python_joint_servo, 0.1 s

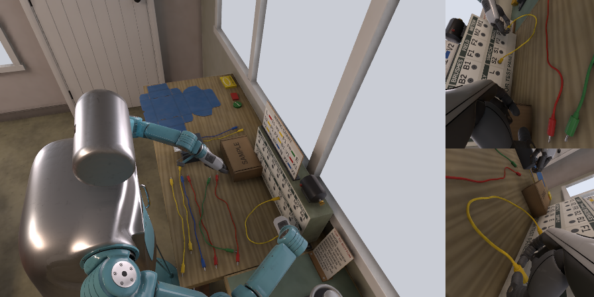R joints 57 21 -46 70 67 -60 -70, 621 -101 816, 39 -2 -92, 4 100 0, 2, tips 17 34 106, 19 58 107, 6 45 62. L joints 18 52 -28 127 28 -61 -4, 462 259 827, 31 28 -91, -70 71 -2, 12, tips 17 -28 106, 17 -67 107, 6 -43 74. Torso joints 271. Base. Camera 222 -491 1800, 22 65 -73, 95 -30 3
right.servo_j([0.993, 0.364, -0.800, 1.225, 1.170, -1.040, -1.214])
right.gripper.move(0.002)
right.move_thumb(0.017, 0.034, 0.106)
right.move_index(0.019, 0.058, 0.107)
right.move_middle(0.006, 0.045, 0.062)
left.servo_j([0.305, 0.916, -0.497, 2.213, 0.484, -1.067, -0.061])
left.gripper.move(0.012)
left.move_thumb(0.017, -0.028, 0.106)
left.move_index(0.017, -0.067, 0.107)
left.move_middle(0.006, -0.043, 0.074)
torso.move(0.271)
base.move(0.000, 0.000, 0.000)

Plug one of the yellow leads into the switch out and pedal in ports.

right.servo_j([1.028, 0.338, -0.797, 1.149, 1.210, -1.068, -1.266])
right.gripper.move(0.000)
right.move_thumb(0.017, 0.038, 0.105)
right.move_index(0.020, 0.053, 0.105)
left.servo_j([0.307, 0.916, -0.498, 2.212, 0.485, -1.067, -0.063])
